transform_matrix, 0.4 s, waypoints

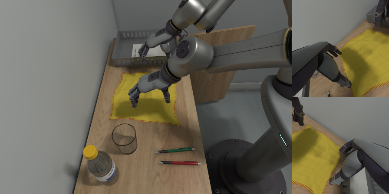R 612 -217 107, 1 0 -100, 100 -10 1, 100, tips 17 -7 137, 28 109 138, 5 110 138, -17 110 134. L 629 -10 103, -1 0 -100, -99 10 1, 100, tips 17 7 137, 28 -109 138, 6 -110 138, -17 -110 134. Camera 599 383 603, 8 -63 -78, -100 -4 -7
right matrix: 0.096 0.995 0.011 0.612 0.995 -0.096 -0.004 -0.217 -0.002 0.011 -1.000 0.107; gripper: 0.100; thumb: 0.017 -0.007 0.137; index: 0.028 0.109 0.138; middle: 0.005 0.110 0.138; ring: -0.017 0.110 0.134
left matrix: -0.102 -0.995 -0.007 0.629 -0.995 0.102 0.000 -0.010 0.001 0.007 -1.000 0.103; gripper: 0.100; thumb: 0.017 0.007 0.137; index: 0.028 -0.109 0.138; middle: 0.006 -0.110 0.138; ring: -0.017 -0.110 0.134

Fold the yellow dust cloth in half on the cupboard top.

right matrix: 0.097 0.995 0.011 0.647 0.995 -0.097 -0.003 -0.220 -0.002 0.011 -1.000 0.055; thumb: 0.017 -0.008 0.137; middle: 0.005 0.111 0.138; ring: -0.018 0.110 0.134
left matrix: -0.103 -0.995 -0.007 0.662 -0.995 0.103 0.000 -0.012 0.001 0.006 -1.000 0.051; gripper: 0.099; thumb: 0.017 0.006 0.137; middle: 0.005 -0.110 0.138
